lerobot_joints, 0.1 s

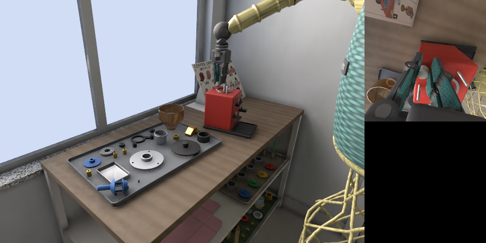R joints 137 69 20 106 100 63 -51, 632 -558 1005, -1 -1 -100, -97 24 1, 20. Torso joints 787. Base. Camera 301 628 1327, 38 -83 -42, -91 -42 1
{"j1.pos": 136.9, "j2.pos": 68.5, "j3.pos": 19.6, "j4.pos": 105.6, "j5.pos": 99.6, "j6.pos": 62.7, "j7.pos": -51.2, "grip.pos": 18, "t1.pos": 786.8, "forward.pos": 0.0, "left.pos": 0.0, "turn_left.pos": 0.0}

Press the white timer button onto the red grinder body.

{"j1.pos": 136.1, "j2.pos": 68.3, "j3.pos": 19.7, "j4.pos": 105.5, "j5.pos": 99.5, "j6.pos": 62.1, "j7.pos": -51.1, "grip.pos": 10, "t1.pos": 786.7, "forward.pos": 0.0, "left.pos": 0.0, "turn_left.pos": 0.0}
